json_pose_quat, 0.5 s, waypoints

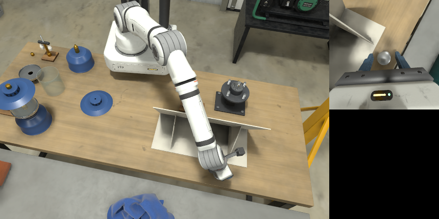R 628 440 73, -19 43 -88, 91 41 0, 64. Base. Camera 988 190 989, -56 0 -83, -6 100 4
{"arm": {"position": [0.628, 0.440, 0.073], "rotation": [0.203, -0.529, -0.813, -0.131], "gripper": 0.064}, "base": [0.000, 0.000, 0.000]}

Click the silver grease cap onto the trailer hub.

{"arm": {"position": [0.627, 0.435, 0.029]}}
